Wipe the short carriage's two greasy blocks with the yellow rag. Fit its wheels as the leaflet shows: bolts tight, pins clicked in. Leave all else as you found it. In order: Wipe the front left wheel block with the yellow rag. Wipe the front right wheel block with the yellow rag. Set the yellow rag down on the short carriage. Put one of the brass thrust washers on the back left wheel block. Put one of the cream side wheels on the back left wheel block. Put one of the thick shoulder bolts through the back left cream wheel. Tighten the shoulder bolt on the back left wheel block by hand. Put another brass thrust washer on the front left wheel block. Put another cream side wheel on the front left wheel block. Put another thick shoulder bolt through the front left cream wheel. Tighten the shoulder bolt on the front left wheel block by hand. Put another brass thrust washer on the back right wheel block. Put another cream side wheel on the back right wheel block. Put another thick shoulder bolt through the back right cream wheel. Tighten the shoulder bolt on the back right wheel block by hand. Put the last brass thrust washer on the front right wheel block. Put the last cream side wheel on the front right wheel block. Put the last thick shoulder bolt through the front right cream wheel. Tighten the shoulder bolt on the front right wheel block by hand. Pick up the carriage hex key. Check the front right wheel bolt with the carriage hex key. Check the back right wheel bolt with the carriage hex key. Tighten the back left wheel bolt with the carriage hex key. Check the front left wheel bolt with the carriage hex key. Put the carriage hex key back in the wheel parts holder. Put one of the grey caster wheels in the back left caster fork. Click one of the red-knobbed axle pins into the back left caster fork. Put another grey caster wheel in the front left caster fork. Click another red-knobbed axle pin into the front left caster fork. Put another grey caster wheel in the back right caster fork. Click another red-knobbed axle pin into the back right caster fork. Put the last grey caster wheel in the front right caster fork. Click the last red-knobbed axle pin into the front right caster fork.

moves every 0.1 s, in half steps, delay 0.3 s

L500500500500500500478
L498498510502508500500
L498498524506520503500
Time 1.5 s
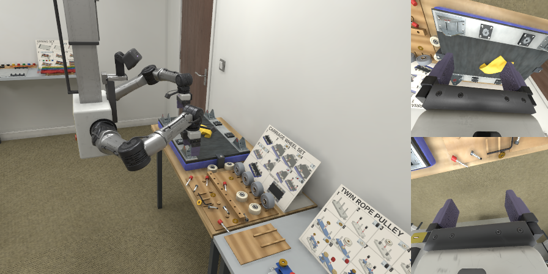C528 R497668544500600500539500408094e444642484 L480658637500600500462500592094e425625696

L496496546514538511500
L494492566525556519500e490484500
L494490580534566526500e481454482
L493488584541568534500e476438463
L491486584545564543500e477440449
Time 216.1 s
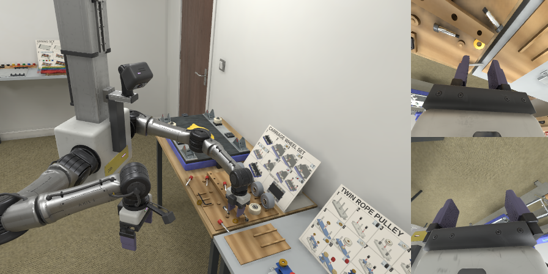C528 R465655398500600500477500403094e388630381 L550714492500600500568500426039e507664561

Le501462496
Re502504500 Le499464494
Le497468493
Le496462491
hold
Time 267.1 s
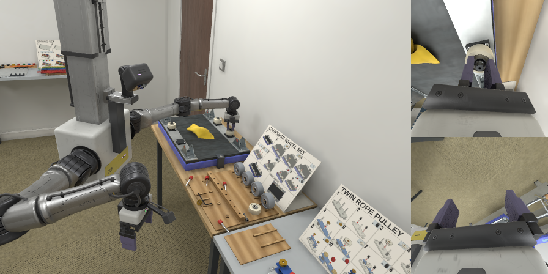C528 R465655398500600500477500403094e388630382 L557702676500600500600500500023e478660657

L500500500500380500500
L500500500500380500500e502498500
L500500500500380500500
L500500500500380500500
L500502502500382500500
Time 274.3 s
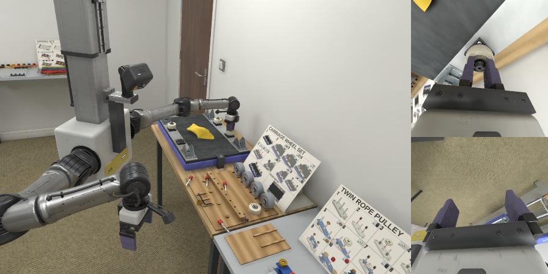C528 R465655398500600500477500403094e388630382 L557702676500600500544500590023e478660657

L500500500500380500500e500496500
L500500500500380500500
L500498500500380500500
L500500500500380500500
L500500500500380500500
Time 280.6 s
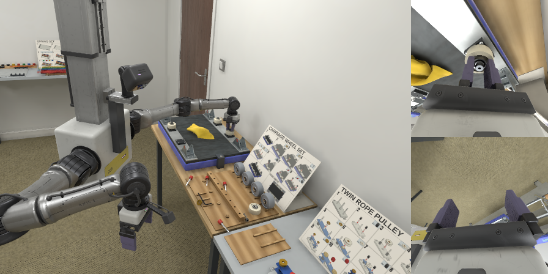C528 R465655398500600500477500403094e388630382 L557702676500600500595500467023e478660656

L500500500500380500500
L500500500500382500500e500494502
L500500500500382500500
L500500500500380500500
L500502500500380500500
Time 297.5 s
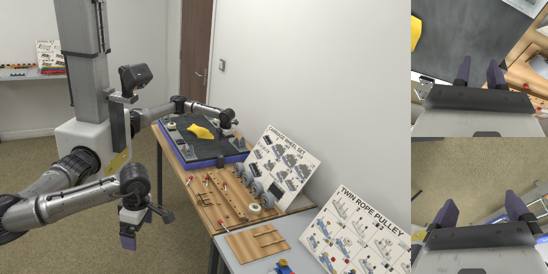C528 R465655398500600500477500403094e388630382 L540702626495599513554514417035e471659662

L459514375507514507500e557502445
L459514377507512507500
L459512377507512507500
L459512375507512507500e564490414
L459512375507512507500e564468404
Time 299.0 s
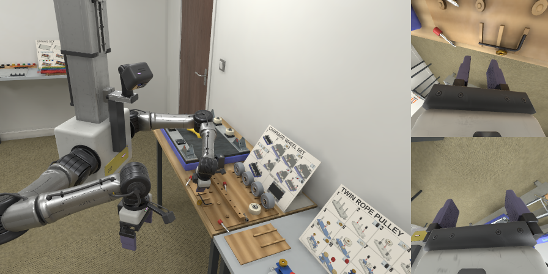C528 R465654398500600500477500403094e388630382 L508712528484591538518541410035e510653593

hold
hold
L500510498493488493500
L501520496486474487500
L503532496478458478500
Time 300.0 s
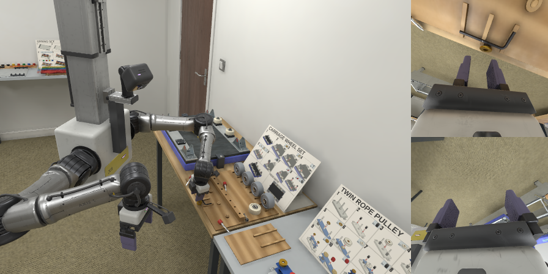C528 R465655398500600500477500403094e388631382 L507719522490597520548522415035e510658593

L502524498496496497500
L500516500
hold
L500502500
hold
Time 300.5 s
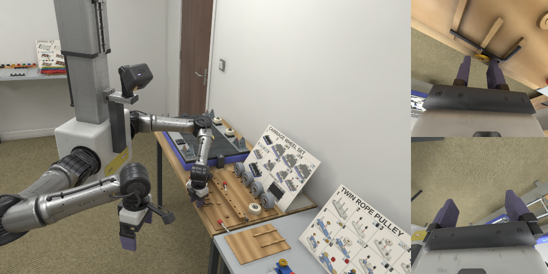C528 R465655398500600500477500403094e388631382 L507729521499600505569504428035e509663598

hold
L500502502498510500500
L500502502494518499500
L500502502492520501500
L500502502494518501500
L498500500496512499500
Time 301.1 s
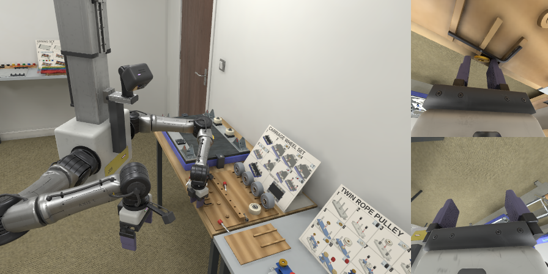C528 R465655398500600500477500403094e388631382 L507730521500600504565503424035e509664598

hold
L500500500
hold
hold
hold
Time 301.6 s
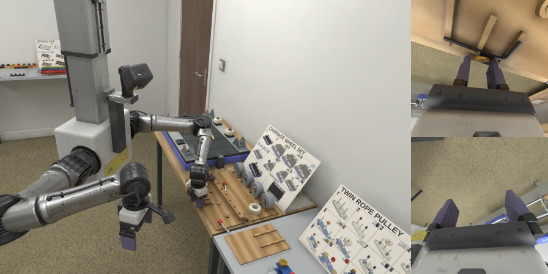C528 R465655398500600500477500403094e388631382 L507730521500600500557500418035e509665601

L500500500500500500465
hold
hold
hold
hold
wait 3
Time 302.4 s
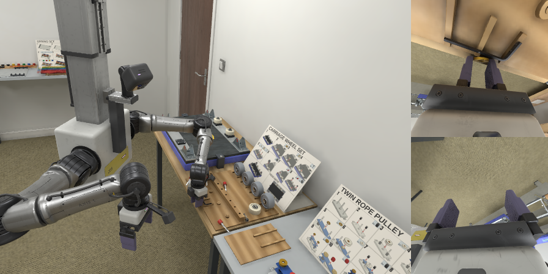C528 R465655398500600500477500403094e388631382 L507730521500600500557500418027e509665601

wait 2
L500496500
L500490500
L499478504
L498464512498498502500
L492452533495494503500
L485446560491490504500
L478446588485486505500e467472614
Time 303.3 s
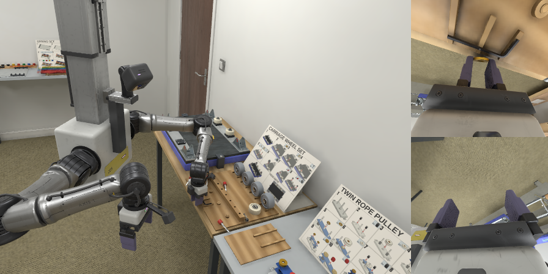C528 R465655398500600500477500403094e388631382 L507727522500600499557499418027e509663601

L473452607482482507500
L469456616482480509500
L469456618482480509500
L469456618482482509500
L469456616482482511500
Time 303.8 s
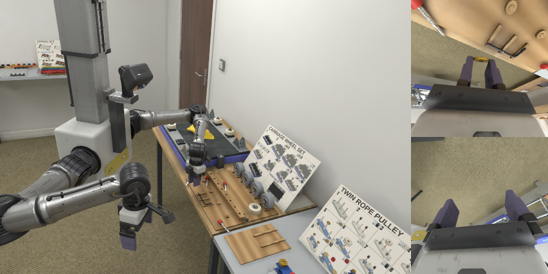C528 R465655398500600500477500403094e388631382 L502713543497599487567493426027e501657625

L471454617481480513500
L471454619481480513500
L469458618481482513500
L469462618481482513500
L470470621483482515500
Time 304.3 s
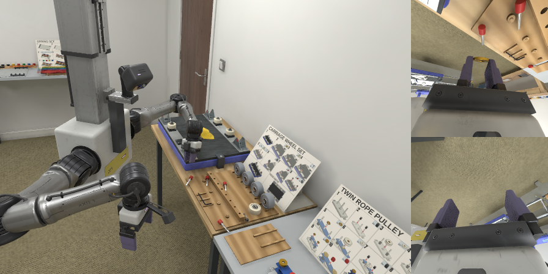C528 R465655398500600500477500403094e388631382 L494702571492595471579488440027e471656662

Re498500500 L470482623483482517500e358516531
L470496625483482517500
L470508625481482517500
L470516623483484517500
L473520619485486518500e425508497
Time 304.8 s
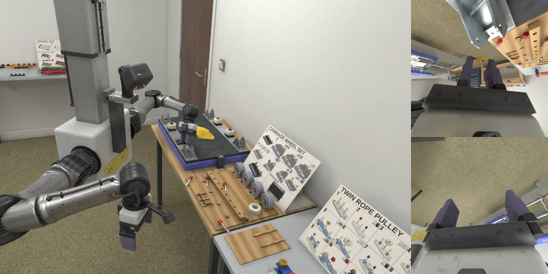C528 R465655398500600500477500403094e388631382 L485693607487586451590490458027e430658678

L476518599487488514500e448512495
L483514570490490510500e468506496
L491510541495494507500
L497506518
hold
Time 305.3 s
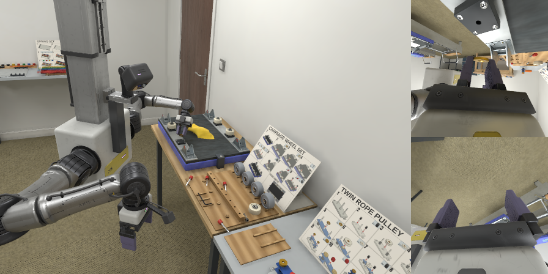C528 R465655398500600500477500403094e388630382 L478696636483576437596498472027e406662679

hold
hold
L502508500
L502520502
L500532502498500502500
L500538502496500501500
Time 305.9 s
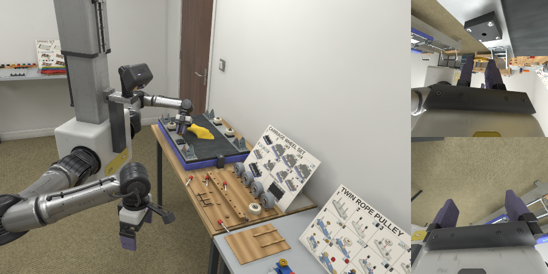C528 R465655398500600500477500403094e388631382 L477698639483575436596500474027e404661679

L500534502
L502526500
L502516500
L500508500
hold
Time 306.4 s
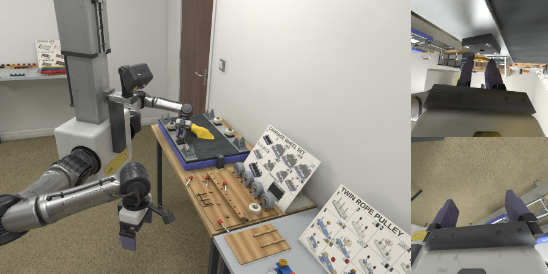C528 R465655398500600500477500403094e388631382 L477706640482573434596500473027e405661679

hold
L500500500
hold
L500500500500500500511
hold
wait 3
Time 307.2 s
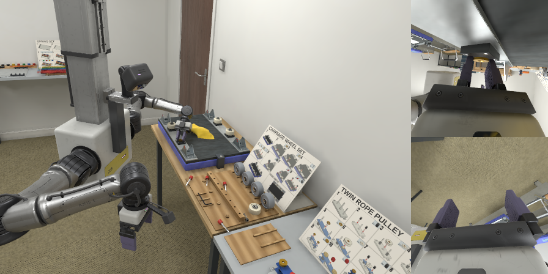C528 R465655398500600500477500403094e388631382 L477708640482573434596500473027e405661679

hold
hold
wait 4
L500492500
L500480500
L500468500
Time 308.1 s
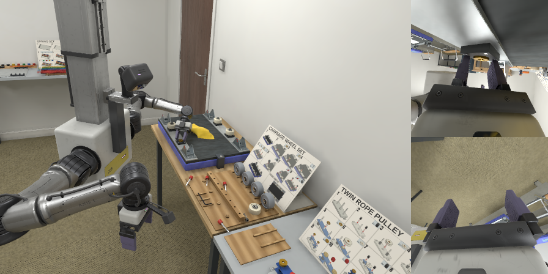C528 R465655398500600500477500403094e388631382 L477708640482573434596500473038e405661679

L500458498
L498462498
L498472498
L500484498
Le500506500
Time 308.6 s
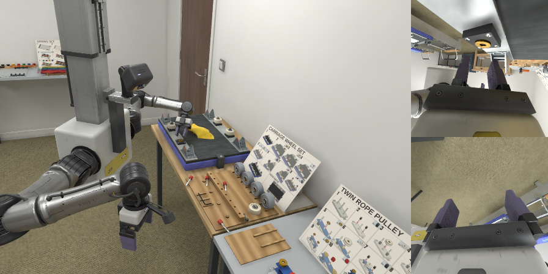C528 R465655398500600500477500403094e388631382 L477700640482573435596500474038e404661679

hold
hold
L510498488
L523494472
L543488451
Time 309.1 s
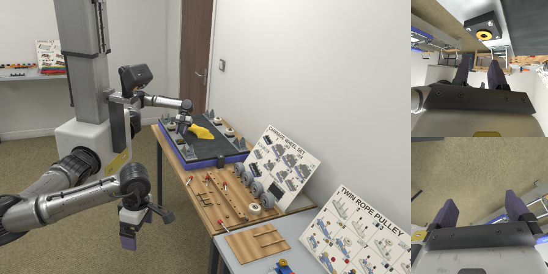C528 R465655398500600500477500403094e388631382 L477697639482573434596500473038e404661679

L559486433
L569484421
L574484416
L576488414
L579494413
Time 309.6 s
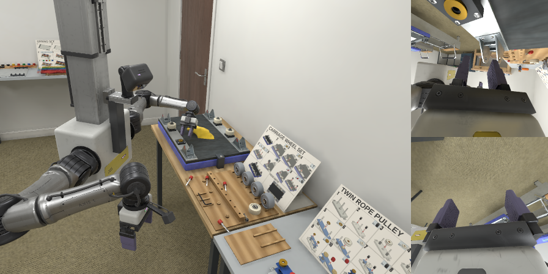C528 R465655398500600500477500403094e388631382 L487695627482573435596500473038e414660679

L576510414
L571526419
L564540428
L554548439e577500469
L538542456e555500475
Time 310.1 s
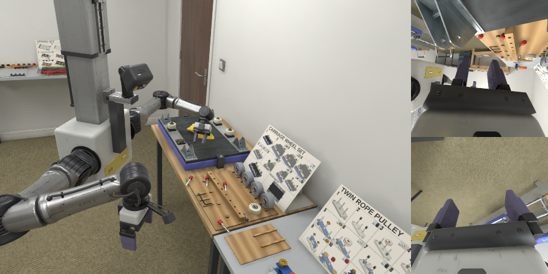C528 R465655398500600500477500403094e388631382 L506694607482573435596500473038e443658676

L525530472e535500484
L512516488e518500491
hold
hold
hold
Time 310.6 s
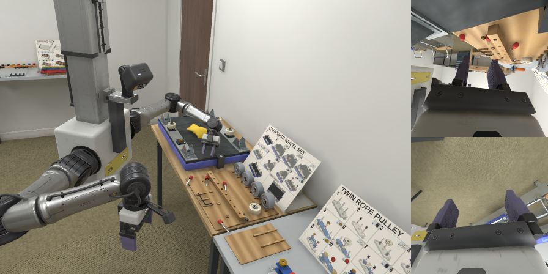C528 R465655398500600500477500403094e388630382 L519704591482573434596500473038e461658668

hold
R500492500e500494500 L502492500e500492500
R500478500e500480500 L500478500e500480500
R500464500e500464500 L500464500e500466500
R500454500e500456500 L500456500e500456500
R500446500e502452502 L500446500e500452500
R500454500e502458502 L500452500e500460500
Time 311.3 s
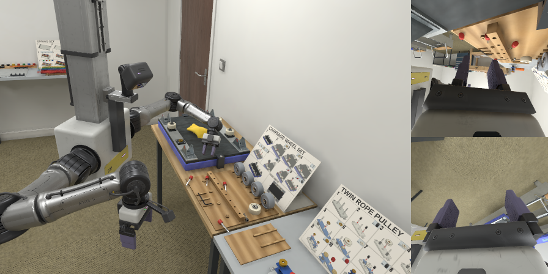C528 R465652398500600500477500403094e388629382 L519702591482573434596500473038e461656668

R500464500e500464500 L500464500e500466500
R500466500e500464498 L500466500e500464500
R500458500e500458500 L500458500e500458500
R500458500e500458500 L500460500e500458500
R500458500e500458500 L500458500e500458500
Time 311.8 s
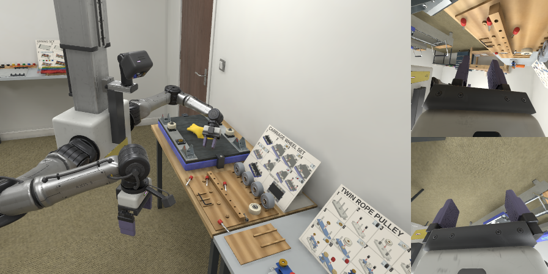C528 R465641398500600500477500403094e389617382 L519691591482573434596500473038e461645668

R500460500e500458500 L500458500e500458500
R500460500e500458500 L500460500e500458500
R500466500e500462500 L500468500e502460500
R500480500e498472498 L500480500e502468498
hold
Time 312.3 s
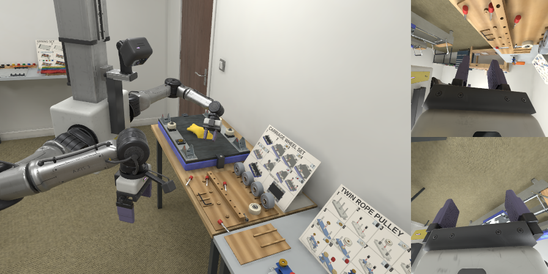C528 R465629398500600500477500403094e389606382 L519679591482573434596500474038e461634668

R500498500
hold
L500496500
hold
R500500500 B501498500
